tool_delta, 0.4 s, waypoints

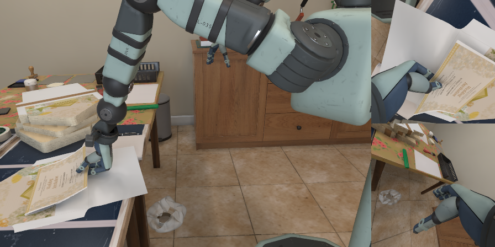R 121 251 1132, 0 100 0, -71 0 70, 81, tips 13 -10 103, 18 89 104, 3 90 105, -11 90 102. L -287 415 633, -86 50 -3, -49 -85 -17, 0, tips 13 -32 105, 18 -43 106, 4 -41 106, -11 -38 103. Camera 1143, -1 41 91, 100 3 0

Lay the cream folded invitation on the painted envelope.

R500500500500500500500 L499499499t502482493i498511496m500505497r500499500
